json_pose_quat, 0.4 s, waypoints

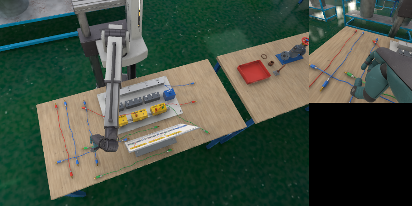R 648 -350 950, 13 -50 -86, -99 -4 -12, 9, tips 17 27 104, 18 67 105, 6 36 87, -8 31 78, -18 32 70. Base. Camera 1043 -196 2276, -38 23 -90, 35 93 9
{"arm": {"position": [0.648, -0.350, 0.950], "rotation": [0.137, 0.684, -0.678, 0.231], "gripper": 0.009, "thumb": [0.017, 0.027, 0.104], "index": [0.018, 0.067, 0.105], "middle": [0.006, 0.036, 0.087], "ring": [-0.008, 0.031, 0.078], "little": [-0.018, 0.032, 0.070]}, "base": [0.000, 0.000, 0.000]}

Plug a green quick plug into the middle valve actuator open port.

{"arm": {"position": [0.606, -0.376, 0.847], "rotation": [0.167, 0.681, -0.695, 0.161], "thumb": [0.018, 0.028, 0.104], "index": [0.018, 0.068, 0.105], "middle": [0.006, 0.036, 0.086]}}
